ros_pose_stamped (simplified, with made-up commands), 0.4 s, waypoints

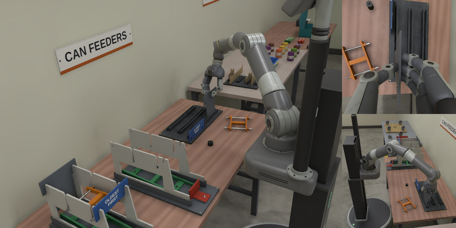R 597 -360 962, 7 34 -94, 100 3 8, 0, tips 0 -13 176, 30 10 178, 0 10 178, -30 10 178. Base. Camera -256 1161 1748, 54 -70 -46, -81 -58 -7
pose: {position: {x: 0.5973, y: -0.3601, z: 0.9620}, orientation: {x: -0.681, y: -0.710, z: -0.150, w: 0.096}}
gripper: {position: 0.0000}
thumb: {thumb_x: 0.0000, thumb_y: -0.0131, thumb_z: 0.1755}
index: {index_x: 0.0303, index_y: 0.0102, index_z: 0.1778}
middle: {middle_x: 0.0000, middle_y: 0.0097, middle_z: 0.1781}
ring: {ring_x: -0.0303, ring_y: 0.0096, ring_z: 0.1776}
base: {forward: 0.0000, left: 0.0000, turn_left: 0.000}

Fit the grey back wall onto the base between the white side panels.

pose: {position: {x: 0.5979, y: -0.3567, z: 0.9944}, orientation: {x: -0.681, y: -0.710, z: -0.150, w: 0.096}}
gripper: {position: 0.0006}
thumb: {thumb_x: 0.0000, thumb_y: 0.0151, thumb_z: 0.1597}
index: {index_x: 0.0303, index_y: -0.0058, index_z: 0.1698}
middle: {middle_x: 0.0000, middle_y: -0.0063, middle_z: 0.1701}
ring: {ring_x: -0.0303, ring_y: -0.0044, ring_z: 0.1706}
